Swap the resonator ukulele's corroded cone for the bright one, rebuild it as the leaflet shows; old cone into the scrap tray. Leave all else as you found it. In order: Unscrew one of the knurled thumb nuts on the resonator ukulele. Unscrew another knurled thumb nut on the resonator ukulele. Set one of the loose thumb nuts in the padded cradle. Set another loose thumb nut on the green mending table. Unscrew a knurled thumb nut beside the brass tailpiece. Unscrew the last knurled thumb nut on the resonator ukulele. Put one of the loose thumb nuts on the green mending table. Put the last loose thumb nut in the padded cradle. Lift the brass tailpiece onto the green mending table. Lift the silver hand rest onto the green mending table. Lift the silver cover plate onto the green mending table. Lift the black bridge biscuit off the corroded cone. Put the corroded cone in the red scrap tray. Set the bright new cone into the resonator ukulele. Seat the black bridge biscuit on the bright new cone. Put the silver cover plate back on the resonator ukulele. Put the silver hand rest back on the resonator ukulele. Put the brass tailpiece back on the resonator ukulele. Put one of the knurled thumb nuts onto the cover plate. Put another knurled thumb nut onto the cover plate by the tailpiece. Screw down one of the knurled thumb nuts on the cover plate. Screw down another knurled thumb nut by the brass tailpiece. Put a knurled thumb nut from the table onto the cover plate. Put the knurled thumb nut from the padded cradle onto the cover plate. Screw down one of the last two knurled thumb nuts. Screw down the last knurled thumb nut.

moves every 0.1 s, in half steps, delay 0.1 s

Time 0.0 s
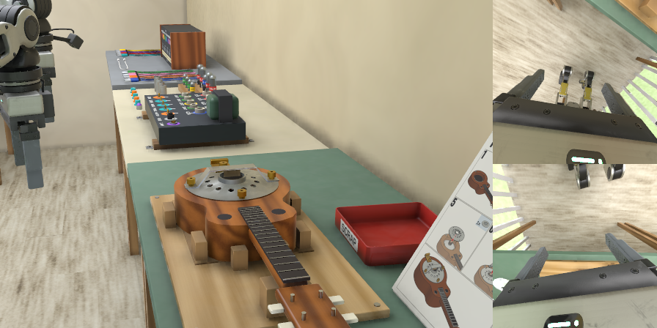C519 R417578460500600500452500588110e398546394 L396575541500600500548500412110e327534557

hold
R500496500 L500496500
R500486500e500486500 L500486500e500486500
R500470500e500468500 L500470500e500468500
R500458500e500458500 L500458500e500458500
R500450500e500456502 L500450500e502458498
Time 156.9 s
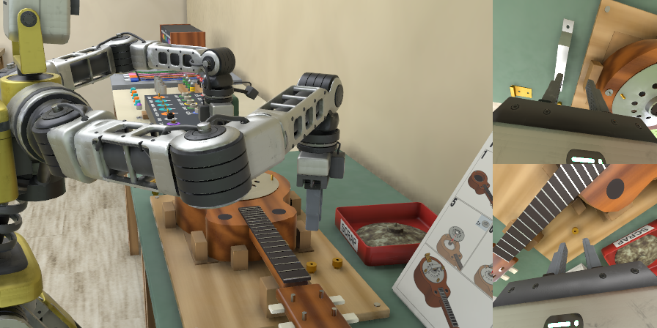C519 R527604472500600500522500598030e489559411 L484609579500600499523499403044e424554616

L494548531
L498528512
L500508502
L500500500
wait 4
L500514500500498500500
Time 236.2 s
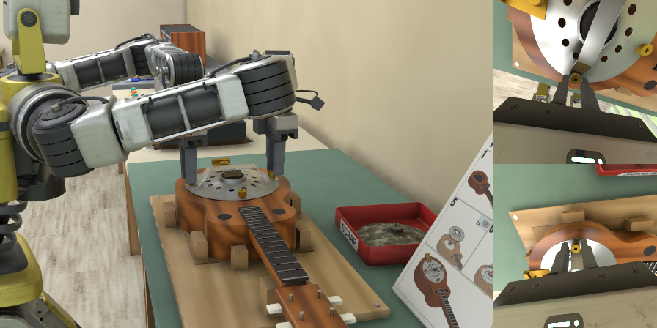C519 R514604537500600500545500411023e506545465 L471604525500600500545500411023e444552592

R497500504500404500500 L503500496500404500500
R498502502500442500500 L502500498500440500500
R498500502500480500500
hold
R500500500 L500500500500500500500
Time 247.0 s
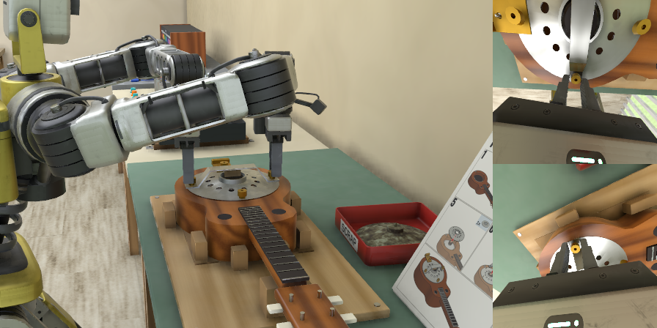C519 R515604536500600500517500401023e505545464 L471604526500600500517500401023e444553592

R497500504500398500500 L503500496500398500500
R495500503500404500500 L503500496500404500500e499482494
R498500502500440500500 L503500496500440500500
R500500502500486500477 L500500500500486500477
R502502498500540500500 L498500502498540500500
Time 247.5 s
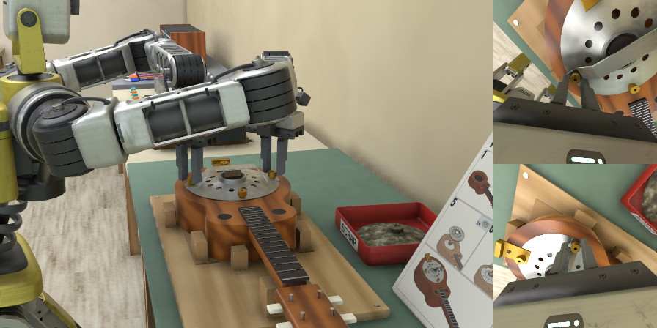C519 R514604537500600500585500447023e506548465 L472604525500600500585501448023e444549591

R503502496500584500500 L497500504498584500500
R503502496500602500500e496484497 L497500504500602500500
R503502495500602500500 L497500505500602498500
R501502494500602500500 L499500506500602500500
R501502494500604500500 L499500506500604500500
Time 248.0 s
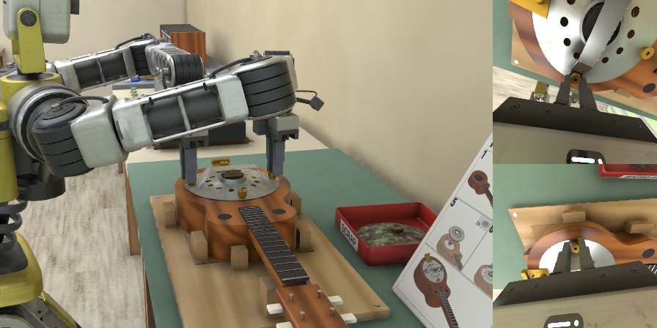C519 R515604536500600500531500405016e506545465 L471604526500600500531500405017e444552592

R499502496500604500500 L501500506500604500500
R499502496500596500500 L501500504500596500500
R498502498500560500500 L502500502500560500500
R500502500500514500510 L500500500500514500510
R502500502500460500507 L500500498500460500506
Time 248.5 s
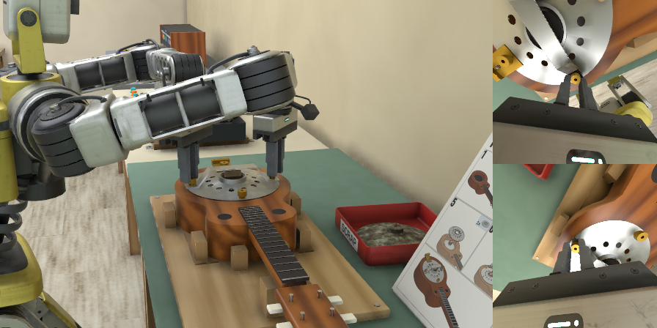C519 R514604535500600500449500414016e505543464 L471604527500600500450500414017e444555593

R501500504500416500500 L499500496500416500500
R501502504500398500500e501506506 L499500496500400500500e499480496
R501500506500396500500 L499500496500398500500
R499498506500396500500 L501498494500396500500
R497500505500398500500 L503500495500396500500
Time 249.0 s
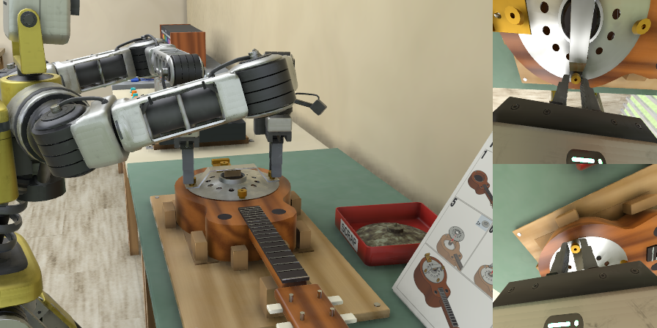C519 R515604536500600500517500402023e505545465 L471604526500600500517500401023e444552593

R497500504500398500500 L503500496500398500500
R497500504500404500500 L503500496500404500500
R498502502500440500500 L502500498500440500500
R500500502500486500477 L500500500500486500477
R502500498500540500500 L498500502498540500500
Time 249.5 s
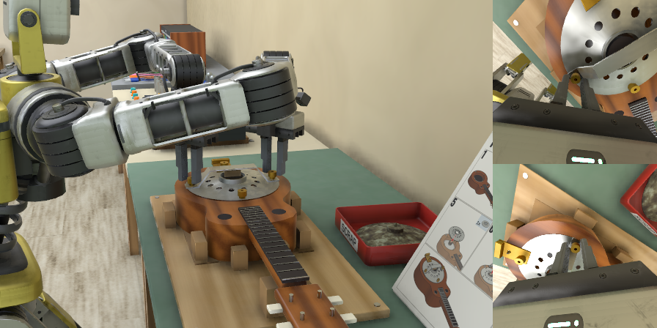C519 R514604537500600500585500447023e506548465 L472604525500600500585500447023e444549591

R503500496500584500500e497486495 L497500504498584500500
R503500496500600498500 L497500504500600500500
R503500496500598500500 L497500504500598500500
R501500496500574500500 L499500504500574500500
R500500498500548500500 L500500502500548500500
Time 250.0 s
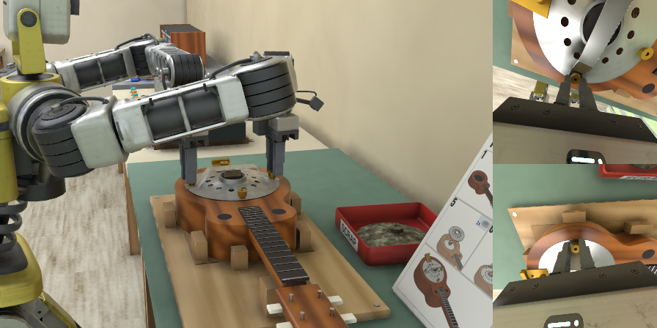C519 R515604536500600500532500405017e506546465 L471604526500600500532500405016e444552592

R500500498500536500500 L500500502500536500500
R500500498500534500500 L500500502500534500500
R500500498500534500500 L500500502500534500500
R500500498500540500500 L500500502500540500500
R498500498500564500500 L501500504500564500500
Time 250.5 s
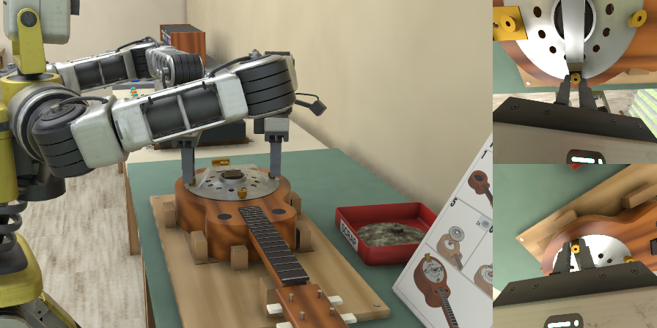C519 R515604536500600500494500400017e505545464 L471604526500600500494500400016e444554593

R499500496500582500500 L501500504500580500500
R498500498500556500500 L502500502500556500500
R500500500500512500510 L500500502500514500510
R502500502500460500506e500498502 L498500498500460500507
R501500504500418500500 L499500496500416500500
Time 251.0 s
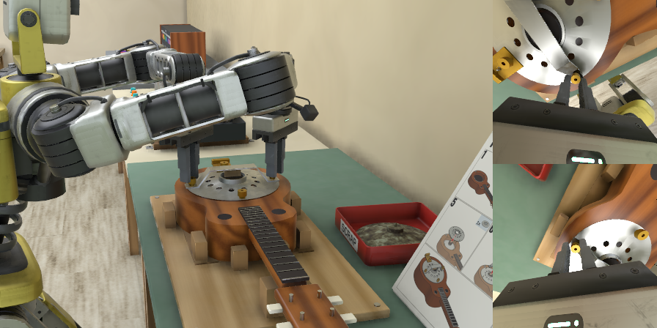C519 R514604535500600500449500414019e505544464 L471604527500600500449500414016e444556593

R501498504500400500500 L499500494500400500500e499480496
R501500504500396500500 L501500496500398500500
R499500506500396500500 L501500496500396500500
R497500505500398500500 L501500494500396500500
R497500505500398500500 L503500495500398500500
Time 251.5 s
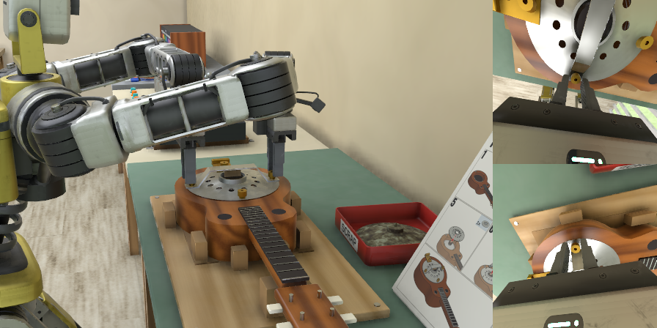C519 R515604536500600500536500407023e506546465 L471604526500600500536500407023e444552592

R495502503500404500500 L503500496500404500500
R498500502500440500500 L502500498500440500500
R500500500500486500477 L500500500500486500477
R502500498500540500500e498490500 L500500502500540500500
R503500496500582500500 L497500504500584500500
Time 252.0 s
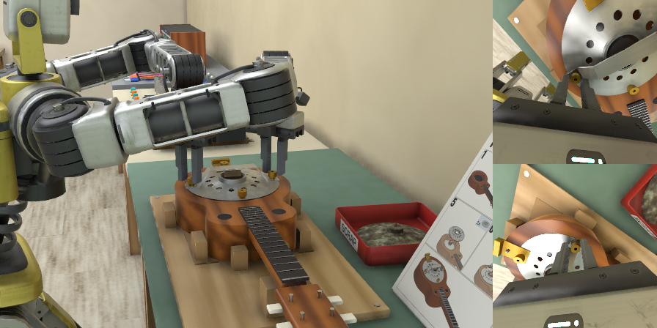C519 R514604537500600500585500447021e506549465 L472604525500600500585500447017e444549591

R503500496500600500500 L497500504500600500500
R503500495500604500500 L497500505500602500500
R501500494500604500500 L499500506500604500500
R499500494500604500500e496486497 L501500506500604500500
R499500496500604500500 L501500506500604500500
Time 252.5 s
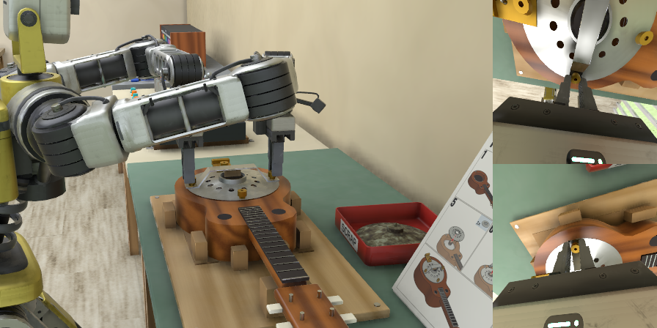C519 R515604536500600500521500402017e506546464 L471604526500600500522500402016e444553593

R499500496500596500500 L501500504500596500500
R498500498500558500500 L502500502500558500500
R500500500500514500510 L500500500500514500510
R500500502500460500506 L500500498500460500507
R501500504500416500500 L499500496500418500500e498484500
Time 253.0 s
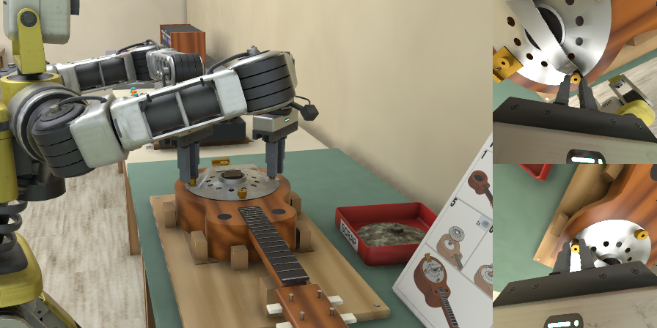C519 R514604535500600500449500414017e505544464 L471604527500600500450500414017e444556593

R501500504500400500500 L499500496500400500500
R501500504500398500500 L499500496500396500500
R499500506500396500500e501506504 L501500494500396500500
R499500506500396500500 L503500495500398500500
R497500505500398500500 L503500496500398500500
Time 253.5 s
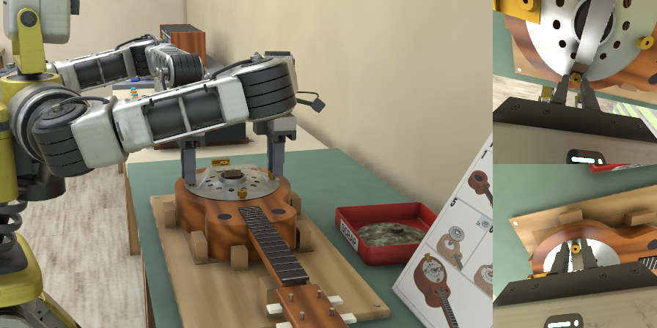C519 R514604536500600500536500407023e506546465 L471604526500600500536500407023e444552592

R495502503500404500500 L503500496500404500500
R498500502500440500500 L501500496500440500500
hold
R500500500500498500500
L502500502498500500500
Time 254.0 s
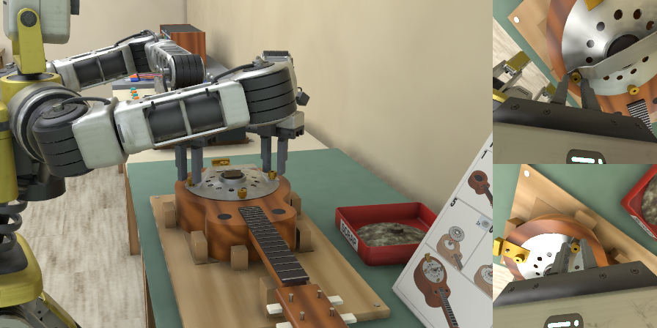C519 R514604537500600500586500448023e506548466 L471604525500600500586500448023e444549591

hold
L500500500500500500500
R500500500502508500477 L498500498500508500477
R502500498502544500500 L498500502500544500500
R503500496500582500500 L497500504500582500500
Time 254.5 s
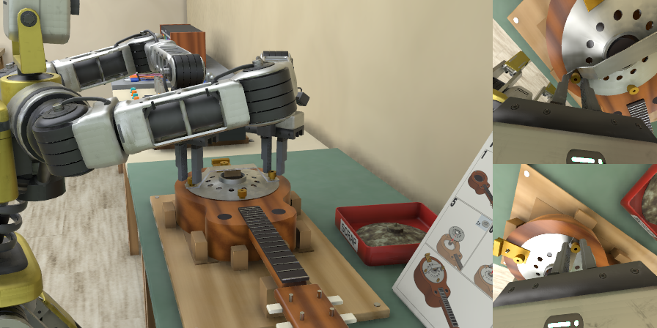C519 R514604537500600500585500448020e506548465 L472604525500600500585500448023e444550591

R503500496500600500500e496484497 L497500505500600500500
R503500495500602500500 L497500505500602500500
R501500494500602500500 L499500506500602500500
R501500494500604500500 L499500506500604500500
R499500494500604500500 L501500506500604500500
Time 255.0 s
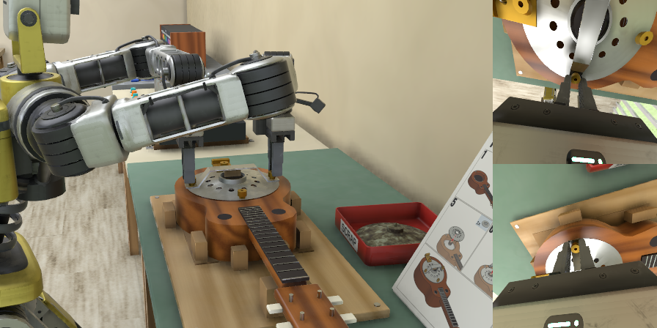C519 R515604536500600500512500401017e506545464 L471604526500600500512500401016e444554593

R499500496500596500500 L501500504500596500500
R498500498500560500500 L502500502502560500500
R500500500500512500510 L502500500500514500510
R500500502500454500506 L502500498500456498507e498486500
R497500505500408500500e501504504 L503500496500408498500
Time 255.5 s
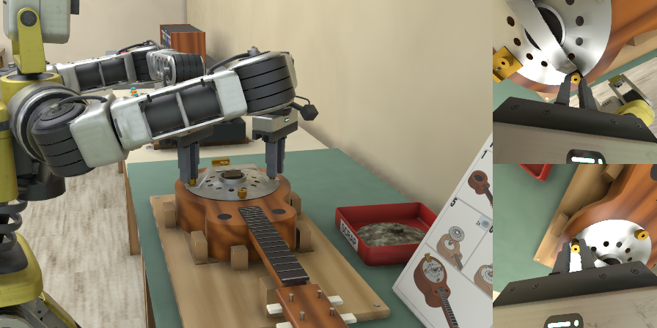C519 R514604535500600500451500413027e505544464 L471604527499600500451500413018e444556593

R495500505500390500500 L503500495500390500500
R495500503500386500500 L503500496500386502500
R496502499500386500500 L504500499500386500500
R496500499500394500500 L504500501500394500500
R498500500500434500500 L502500500500434500500
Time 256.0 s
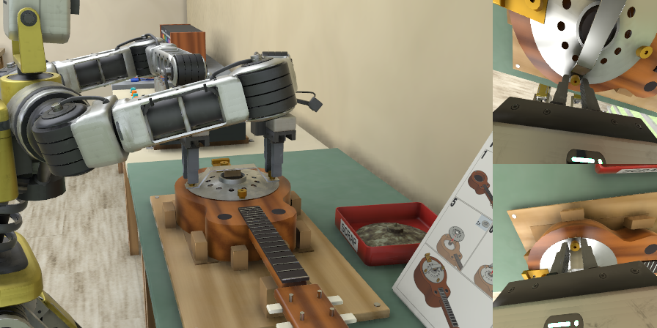C519 R514604536500600500536500407023e506547464 L472604526500600500535500407023e444552592

R500500500500482500477 L502500500500482500477
R500500500500534500500 L500500500500534500500
R500500500500574500500e496486501 L500500500500574500500
R500500500500590500500 L500500500500590500500
R500500500500592500500 L500500500500594500500
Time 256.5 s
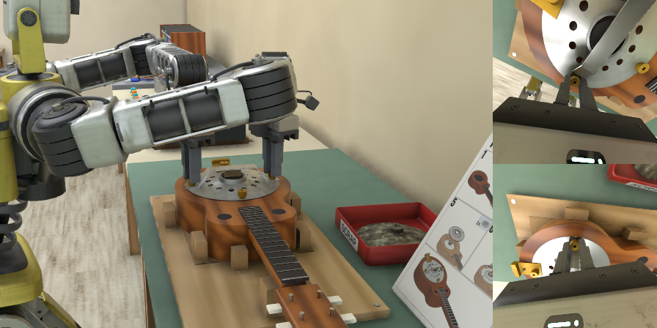C519 R513604536500600500547500412016e506546464 L472604526500600500547500412017e444552592

R500500500500594500500 L500500500500594500500
R500500500500588500500 L498500500500586500500
R500500500500556500500 L498502500500554500500
L500502500500522500500
hold
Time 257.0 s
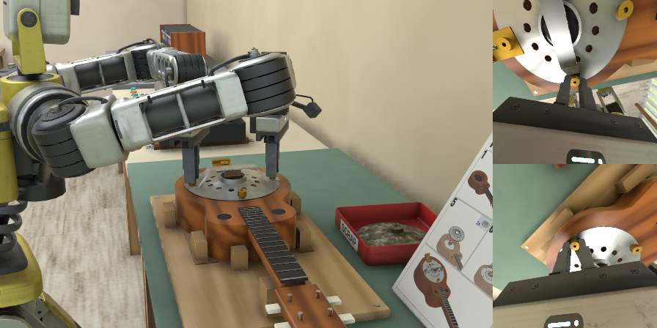C519 R513604536500600500477500403017e505544464 L472604526500600500477500403016e444555592

hold
R500500500500502500510 L500500500500502500510
R500500500500502500506 L500500500500500500507
L500500500500500500500
hold
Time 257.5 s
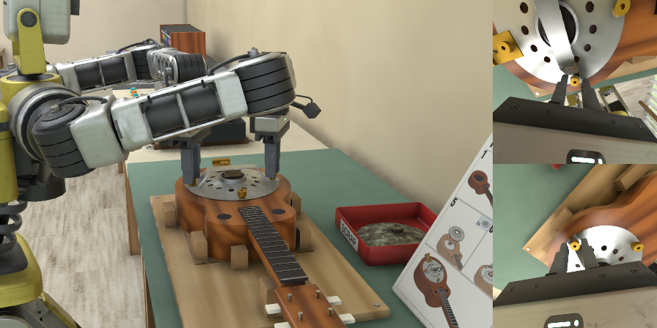C519 R513604536500600500473500404025e505544464 L472604526500600500473500404026e444555592

hold
hold
R500500500500462500500 L500500500500462500500
R500500500500422500500 L500500500500422500500e498486500
R500500500500408500500 L500500500500410500500
R500500500500408500500 L500500500500410500500
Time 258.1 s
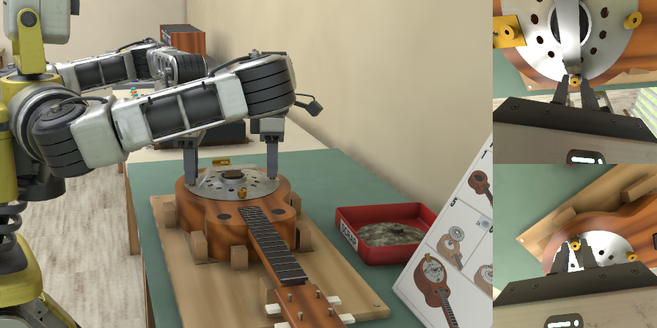C519 R513604536500600500492500400023e506545464 L472604526500600500492500400023e444554592

R500500500500410500500 L500500500500408500500
R500500500500416500500 L500500500500414500500
R500500500500446500500 L500500500500446500500
hold
hold
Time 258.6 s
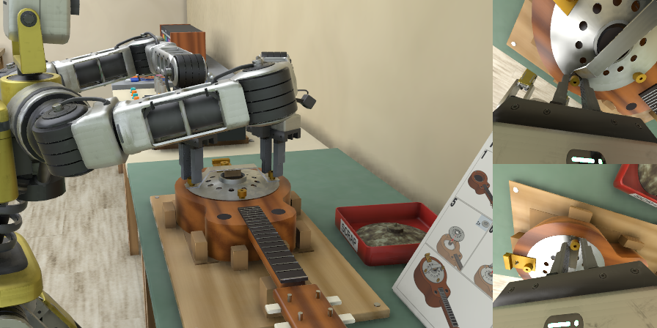C519 R513604536500600500569500427023e506548464 L472604526500600500569500427023e444551592

hold
R500500500500500500477 L500500500500500500477
hold
hold
hold
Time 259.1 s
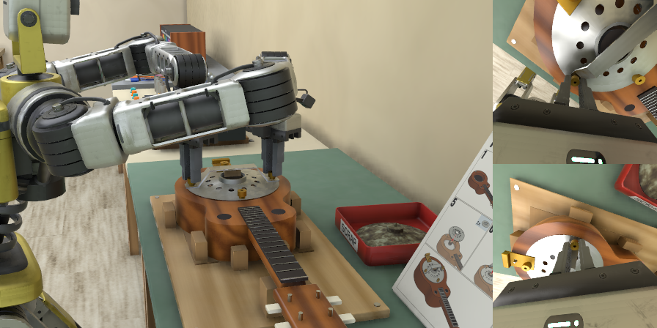C519 R513604536500600500570500428016e506548464 L472604526500600500570500428016e444551592

R500500500500516500500e498492500 L500500500500516500500
R500500500500544500500 L500500500500544500500
R500500500500564500500 L500500500500564500500
R500500500500570500500 L500500498500570500500
R500500500500572500500 L500500498500570500500
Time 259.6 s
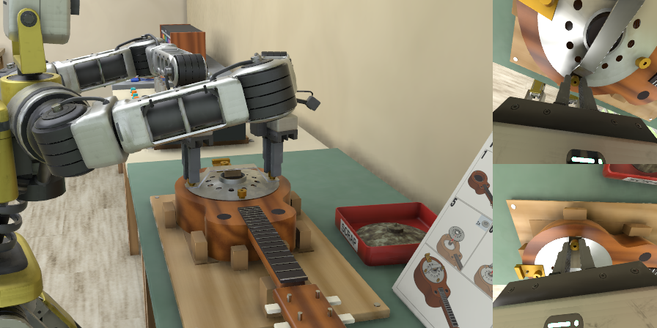C519 R513604536500600500542500409017e506547464 L472604526500600500542500409017e444552592

R500500500500572500500 L500500500500570500500
R500500500500570500500 L500500498498570500500
R500500500500568500500e497490504 L500500498498570500500
R500500500500554500500 L500500498500554500500
R500500500500528500500 L500500498500528500500
